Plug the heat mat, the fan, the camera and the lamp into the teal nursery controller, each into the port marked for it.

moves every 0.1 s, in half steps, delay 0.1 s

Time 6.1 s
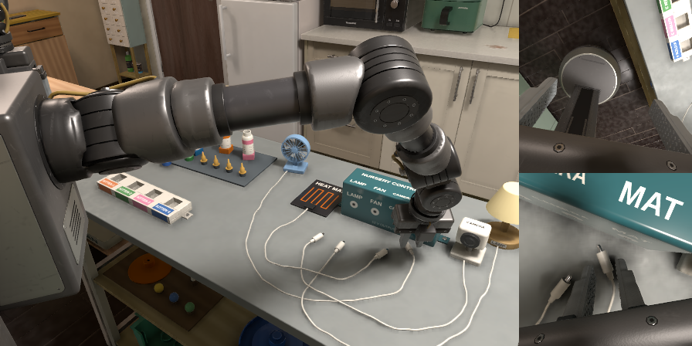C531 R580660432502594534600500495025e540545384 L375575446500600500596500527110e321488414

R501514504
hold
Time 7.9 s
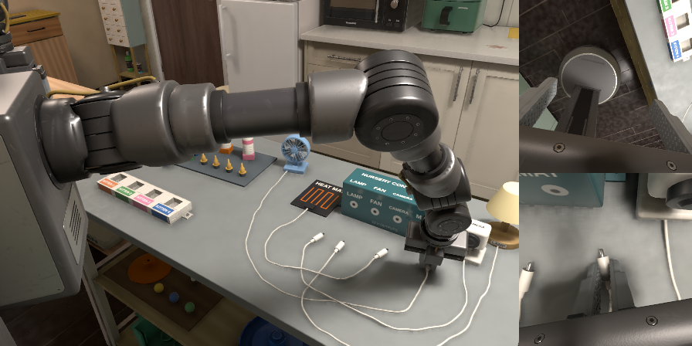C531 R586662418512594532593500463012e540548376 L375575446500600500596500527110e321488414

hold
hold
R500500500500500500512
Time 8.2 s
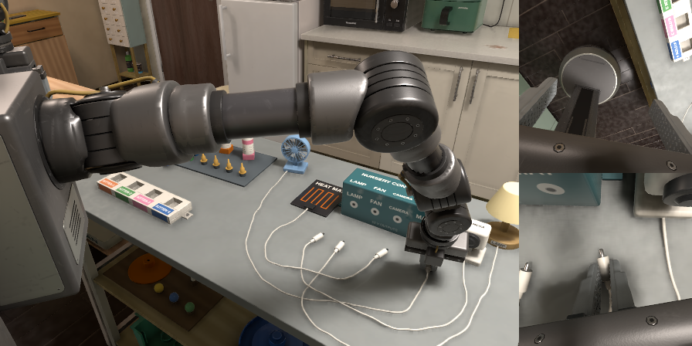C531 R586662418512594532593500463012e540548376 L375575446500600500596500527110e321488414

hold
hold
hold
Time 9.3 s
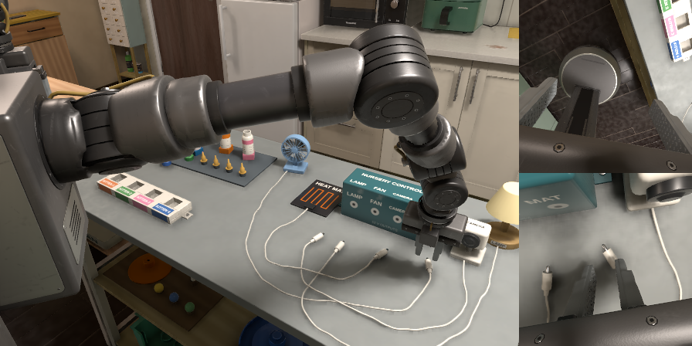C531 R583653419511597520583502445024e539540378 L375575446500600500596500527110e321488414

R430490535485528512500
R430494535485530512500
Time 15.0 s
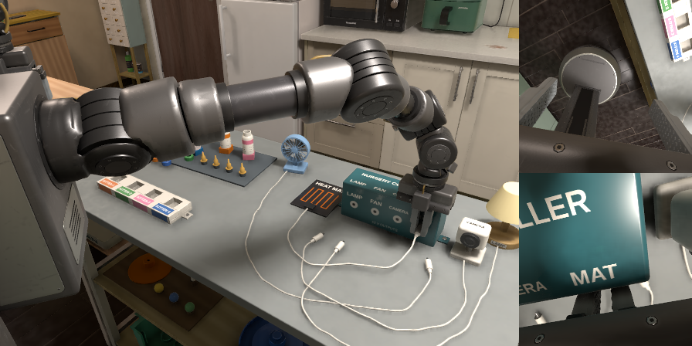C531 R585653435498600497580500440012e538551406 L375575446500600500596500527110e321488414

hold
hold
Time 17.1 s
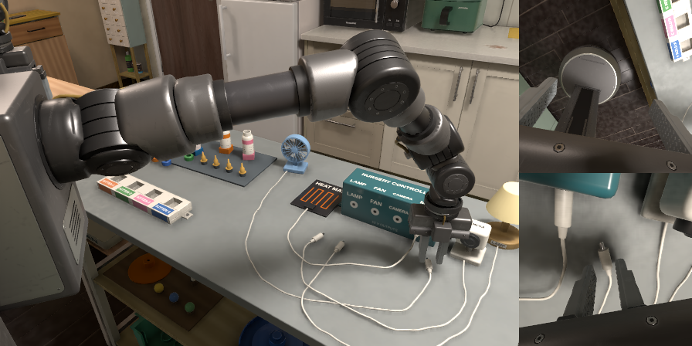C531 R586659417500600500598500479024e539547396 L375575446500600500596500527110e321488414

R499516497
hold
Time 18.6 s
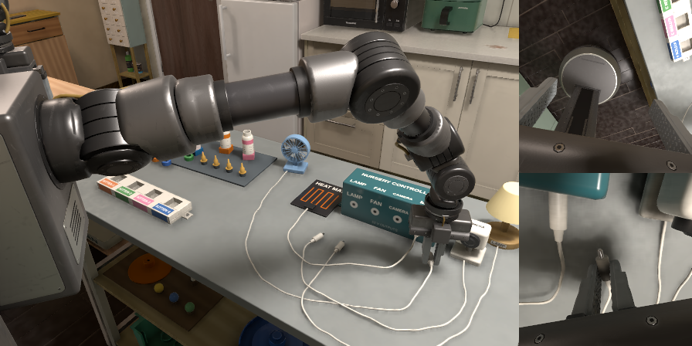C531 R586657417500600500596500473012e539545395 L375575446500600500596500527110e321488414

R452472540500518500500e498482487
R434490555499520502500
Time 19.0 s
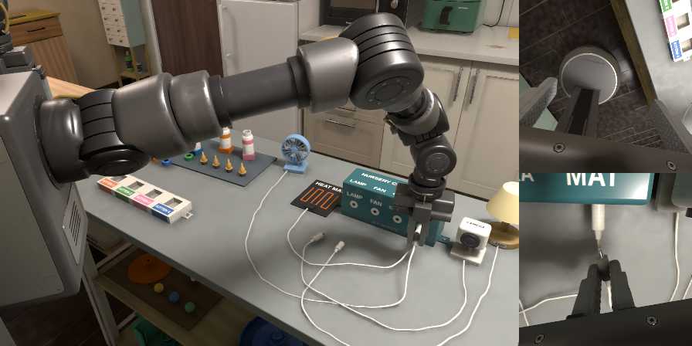C531 R577649425500600500592500460012e539540392 L375575446500600500596500527110e321488414

R415500567500520500500
R428504566500520500500
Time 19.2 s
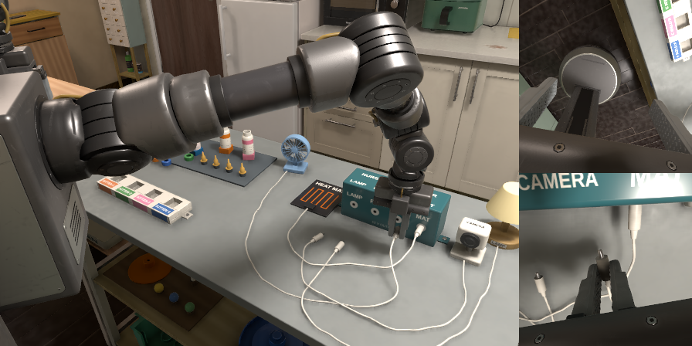C531 R568650432500600500589500454012e539539392 L375575446500600500596500527110e321488414

R447512564500518500500
R477518553500516500500
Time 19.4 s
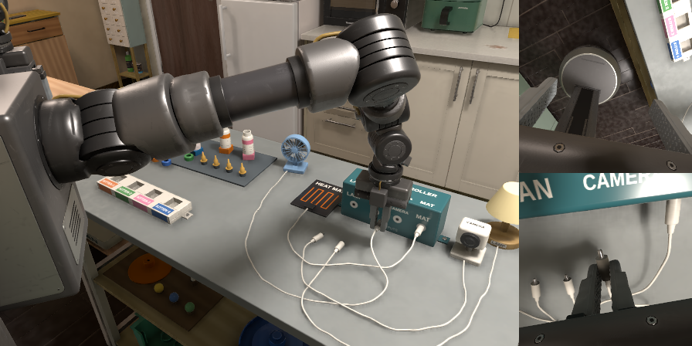C531 R560650438500600500585500447012e539541394 L375575446500600500596500527110e321488414

R501520539499512502500
R509514518501508503500
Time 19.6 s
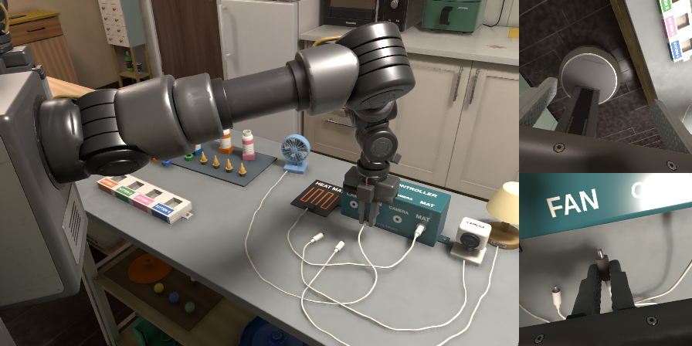C531 R557651444500600500582499443012e539544398 L375575446500600500596500527110e321488414

R504504506
R500498500501500498500
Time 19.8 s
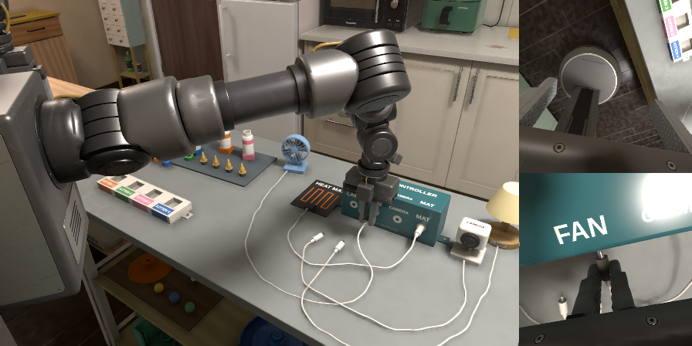C531 R558653447499600499580500440012e539546401 L375575446500600500596500527110e321488414

hold
hold
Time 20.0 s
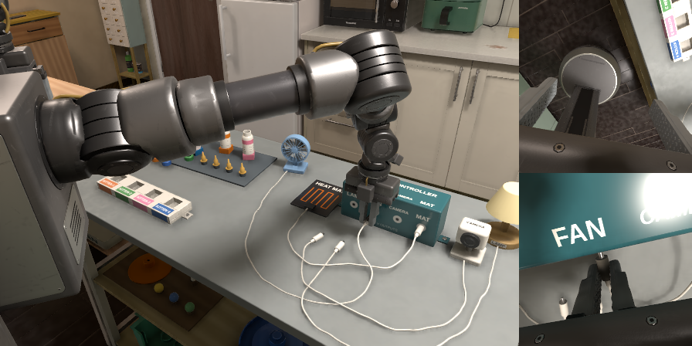C531 R558653447500600500580500440012e539546400 L375575446500600500596500527110e321488414

R507502509499500502500
R514502515
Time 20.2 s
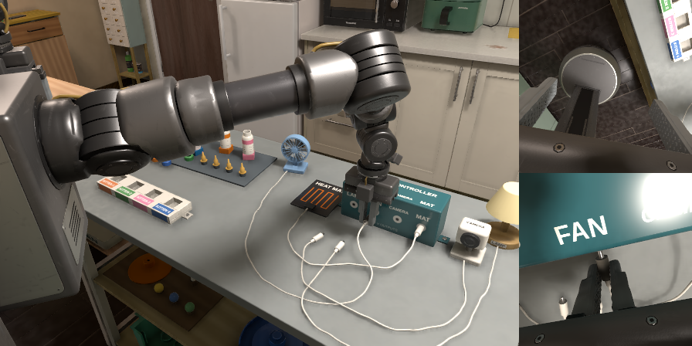C531 R558653447500600500580500440012e539546401 L375575446500600500596500527110e321488414

R512500519497500501500
R511500517
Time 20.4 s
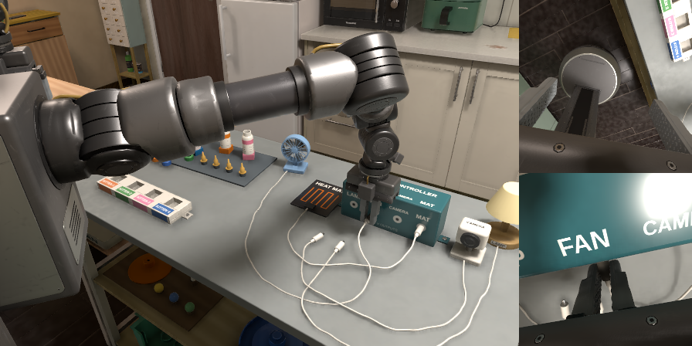C531 R559653448499600500580501440012e538548402 L375575446500600500596500527110e321488414

R513500517
R513500517
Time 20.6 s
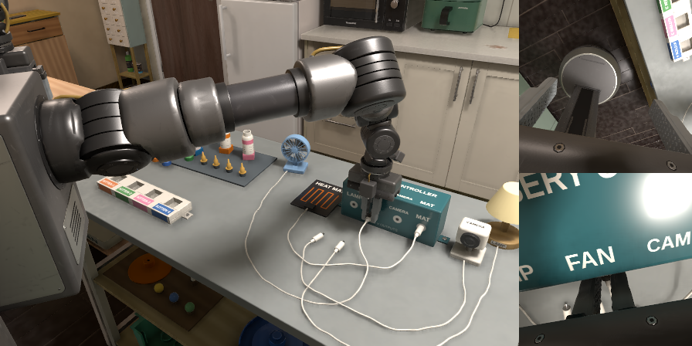C531 R560653450499600498580500440012e538550404 L375575446500600500596500527110e321488414

R513500517
R513500517
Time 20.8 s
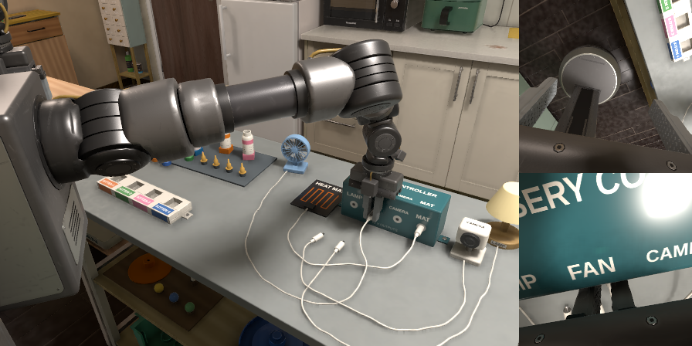C531 R561653451499600498580500440012e538551406 L375575446500600500596500527110e321488414

hold
hold
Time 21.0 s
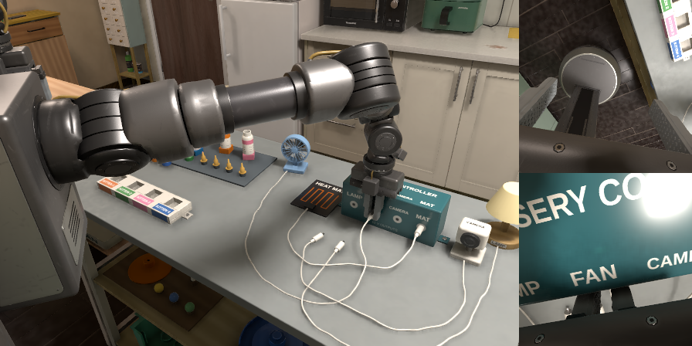C531 R562653452498600497580500440012e538552407 L375575446500600500596500527110e321488414

hold
hold
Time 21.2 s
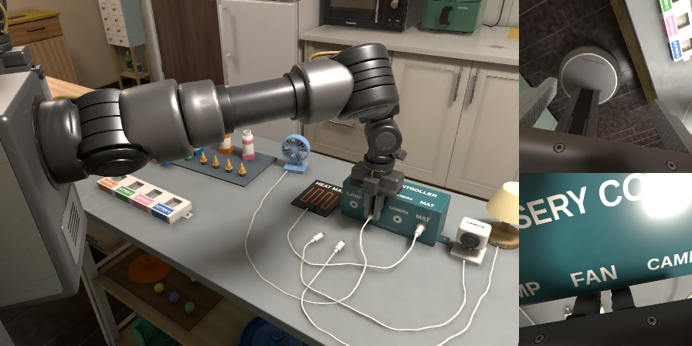C531 R562653452498600497580500440012e538553407 L375575446500600500596500527110e321488414

R504500506
R500500500
hold
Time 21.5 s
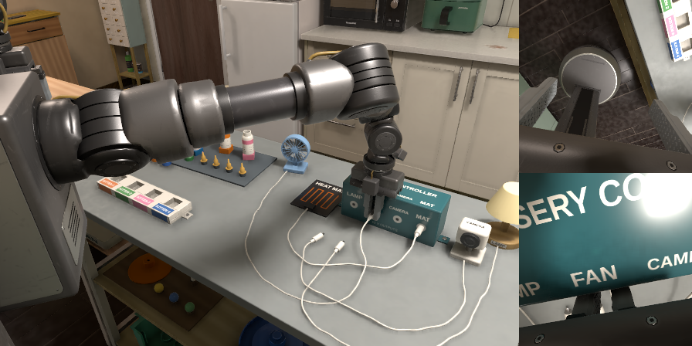C531 R562653452498600497580500440012e538552407 L375575446500600500596500527110e321488414

R498500499
hold
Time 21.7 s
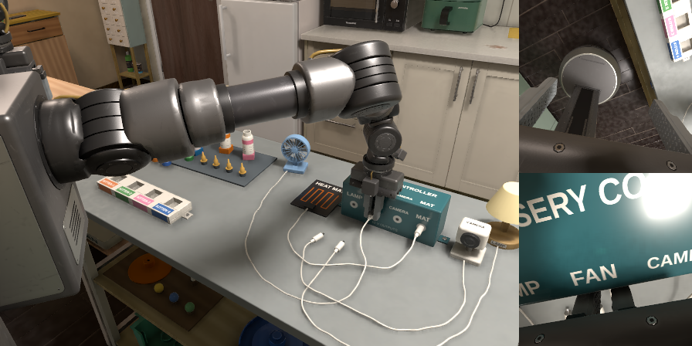C531 R562653452499600498580500440012e538551406 L375575446500600500596500527110e321488414

hold
R498500499500500500512
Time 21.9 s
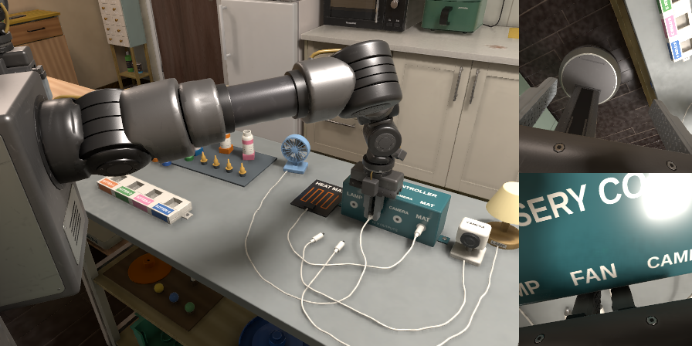C531 R562653452499600499580500440012e538551406 L375575446500600500596500527110e321488414

hold
hold
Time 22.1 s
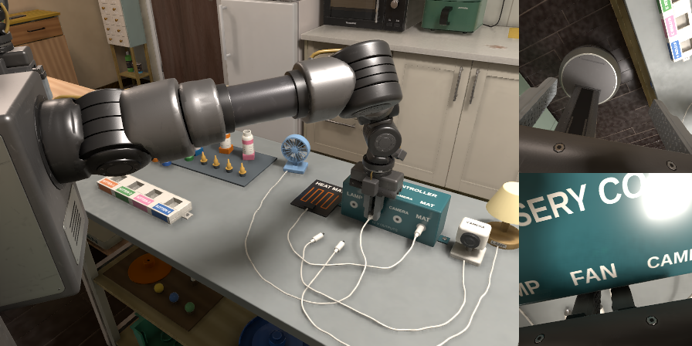C531 R562653452499600499580500440016e538551406 L375575446500600500596500527110e321488414

hold
R501496498
R496480494500504500500
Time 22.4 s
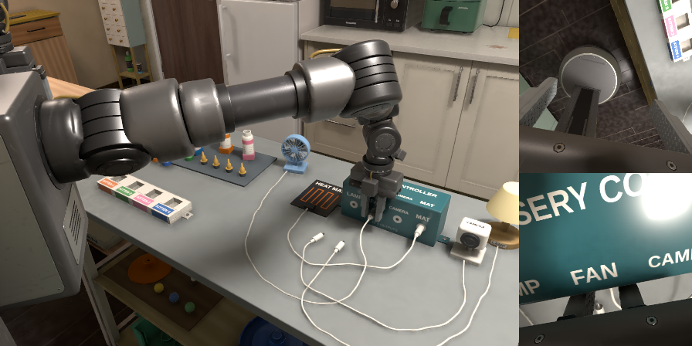C531 R562654452499600499580500440024e538551406 L375575446500600500596500527110e321488414

R486464491502508501500
R462462487502512501500
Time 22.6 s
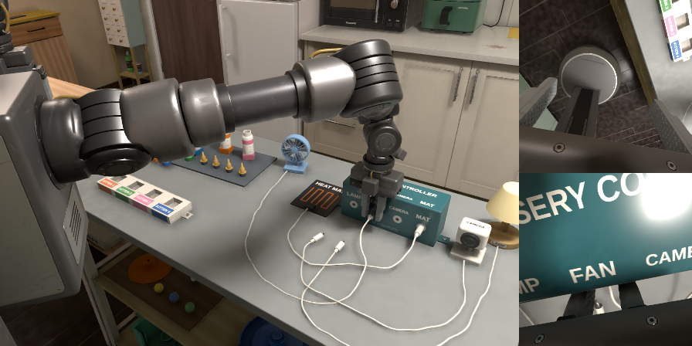C531 R562652451499600498579500439024e538550405 L375575446500600500596500527110e321488414

R436470484500516500500e504474459
R409484480500518500500e504480459
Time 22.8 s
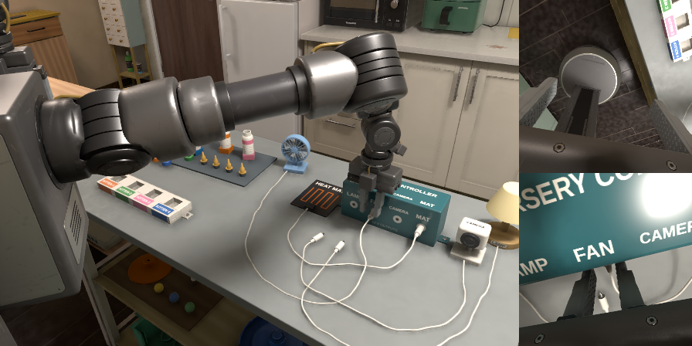C531 R559648450499600499577500436024e538546402 L375575446500600500596500527110e321488414

R399498481500518500500
R394508481500516500500
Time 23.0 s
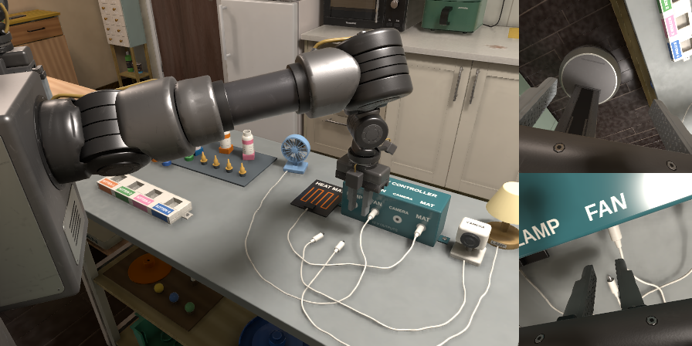C531 R550646449500600500573500431024e539544398 L375575446500600500596500527110e321488414

R400514483500516500500
R424516488500514500500
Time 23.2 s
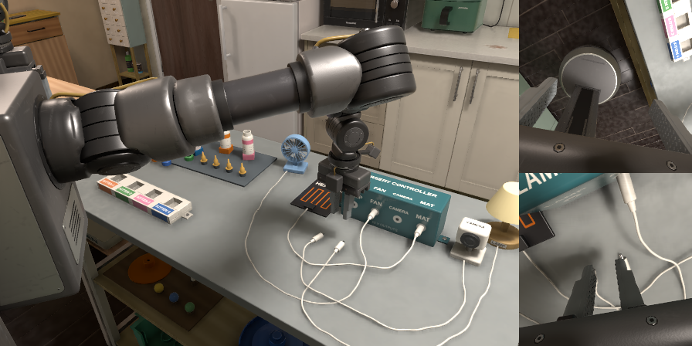C531 R539647447500600500568500427024e539543396 L375575446500600500596500527110e321488414

R448516490500512500500
R474510495
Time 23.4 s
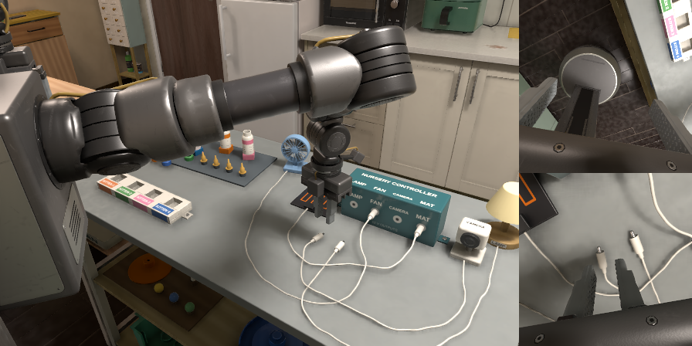C531 R531648445500600500564500424024e539544396 L375575446500600500596500527110e321488414

hold
R498500499
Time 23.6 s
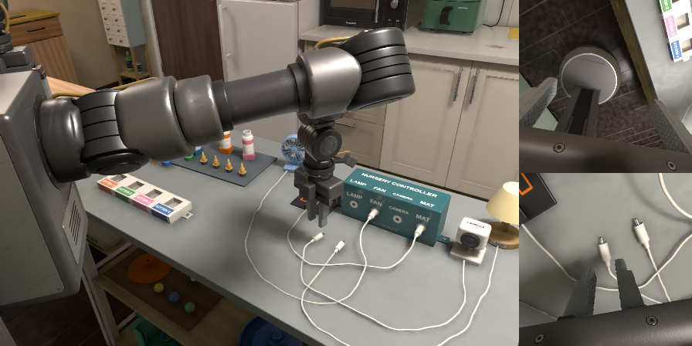C531 R528650445501600500562500422024e539544396 L375575446500600500596500527110e321488414

hold
R498502499
R500516500
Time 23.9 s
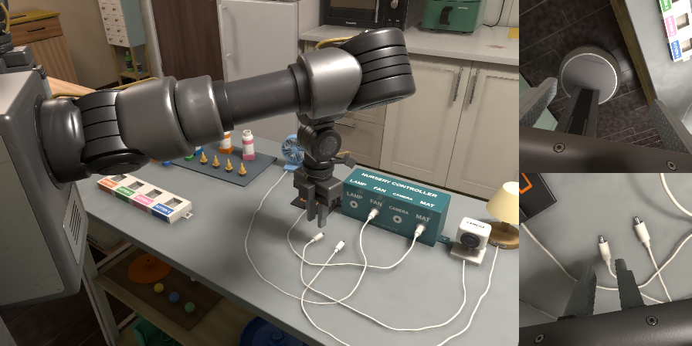C531 R527650444500600500562500422024e539544396 L375575446500600500596500527110e321488414

R500534500
R500548500
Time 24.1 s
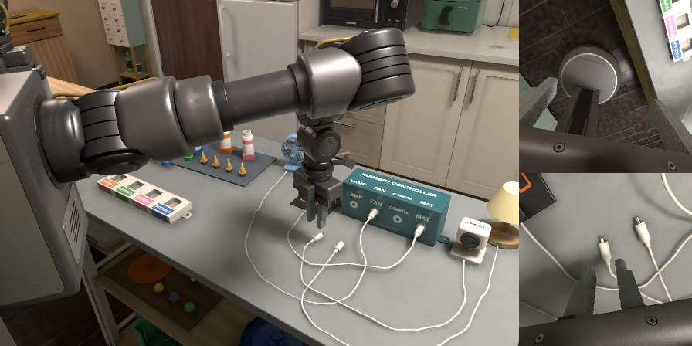C531 R527651444500600500562500422024e539545397 L375575446500600500596500527110e321488414

R502554501
R501546498
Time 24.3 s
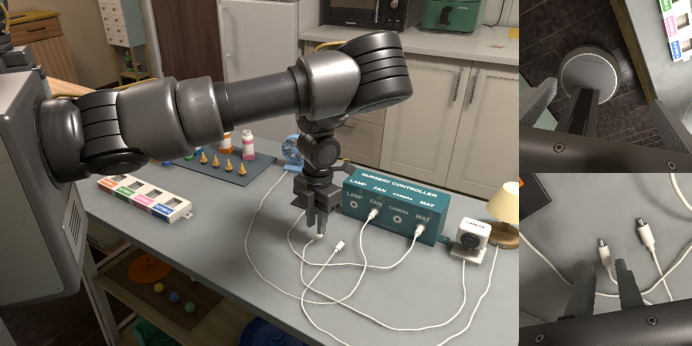C531 R527656444500600500562500422024e539547399 L375575446500600500596500527110e321488414

R501532498500498500500
R498516499
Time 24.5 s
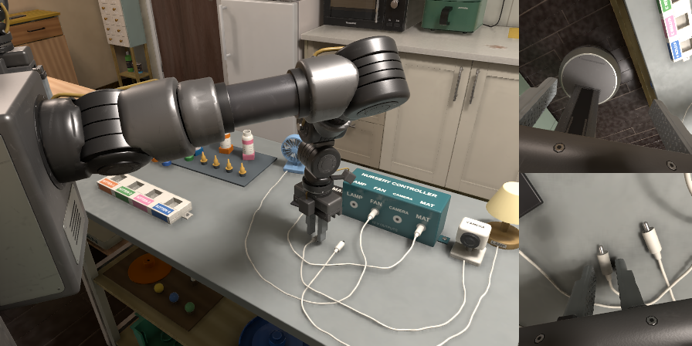C531 R528661444500600500562500422024e539549401 L375575446500600500596500527110e321488414

hold
hold
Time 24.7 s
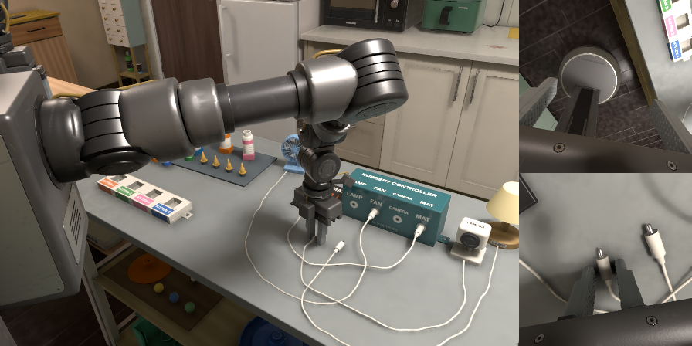C531 R527663444500600500563500422024e539550402 L375575446500600500596500527110e321488414

R500498500500500500476
hold
hold
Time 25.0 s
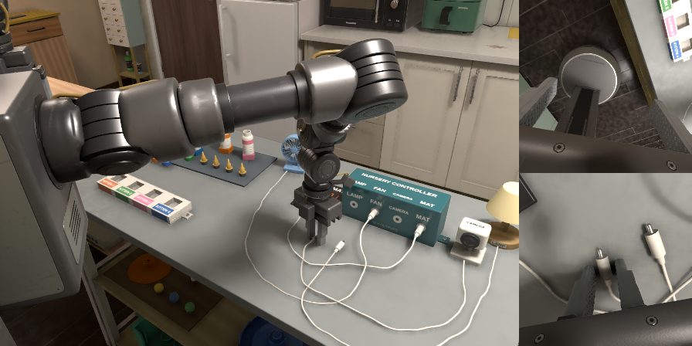C531 R527663444500600500563500422024e539550402 L375575446500600500596500527110e321488414

hold
hold
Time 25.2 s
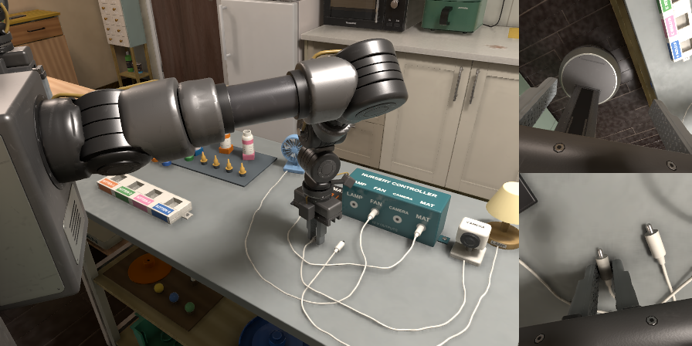C531 R527663444500600500563500422013e539550402 L375575446500600500596500527110e321488414

hold
R500496500
R504480499500498500500
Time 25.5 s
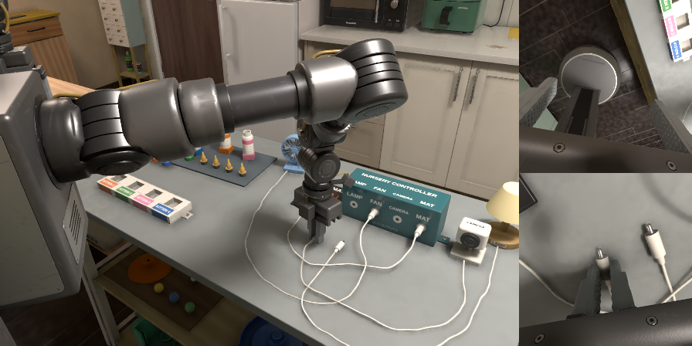C531 R527663444500600500563500422012e539550402 L375575446500600500596500527110e321488414

R513462498500494500500
R532442492500490500500e503472461
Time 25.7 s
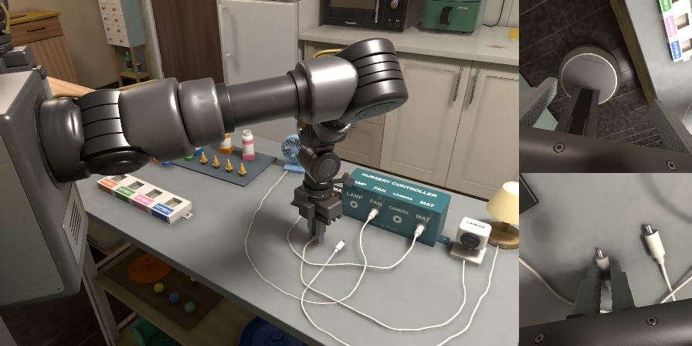C531 R528662444500600500563500423012e539549402 L375575446500600500596500527110e321488414

R550436486500488500500
R576450478500488500500
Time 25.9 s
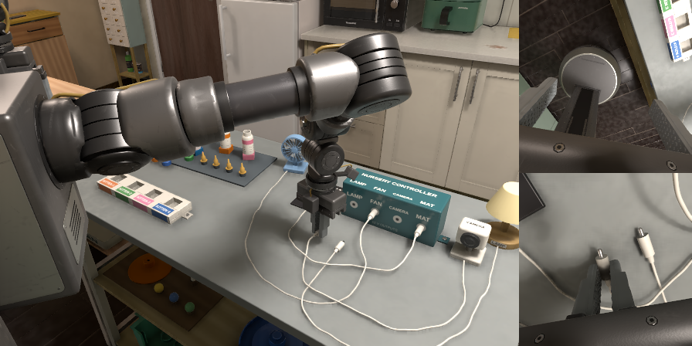C531 R531657444500600500566500425012e539546398 L375575446500600500596500527110e321488414

R595474472500486500500
R604490469500486500500
